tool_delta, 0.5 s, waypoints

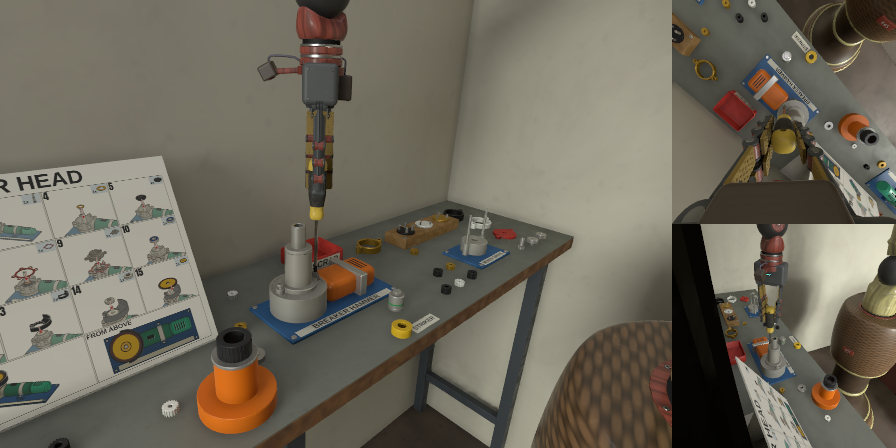R -23 179 665, 0 100 0, 2 0 -100, 31. Camera 411, 1 36 93, 100 -3 0

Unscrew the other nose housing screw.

R498499503500500367491
